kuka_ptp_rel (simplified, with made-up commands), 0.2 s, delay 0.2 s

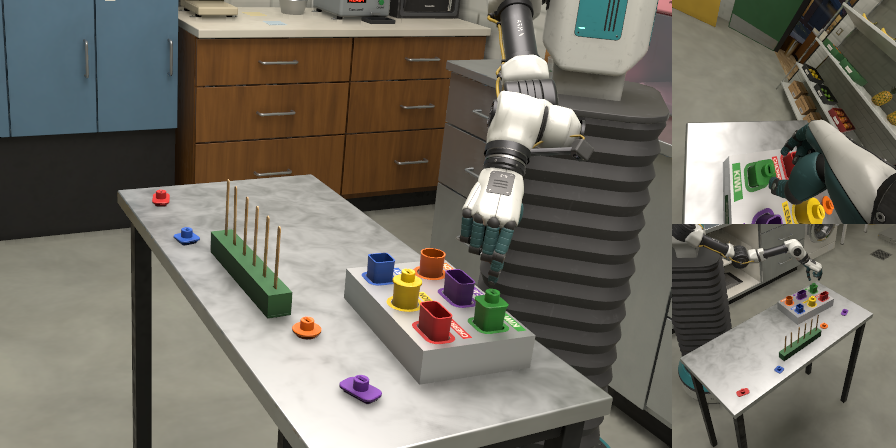R joints 46 -13 57 -18 -64 12, 681 -118 143, 4 -1 -100, 100 -6 4, 22, tips 15 21 125, 15 72 126, 6 43 74, -10 40 66, -21 39 60. Torso joints 459. Base. Camera 1864 -106 641, -91 -19 -36, -23 97 7

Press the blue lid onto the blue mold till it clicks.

PTP_REL {A1 -0.28, A2 0.11, A3 0.67, A4 0.22, A5 -0.28, A6 -0.22}
GRIP(22.1)
SET_base({forward -3.3, left -5.8, turn_left 0.00})
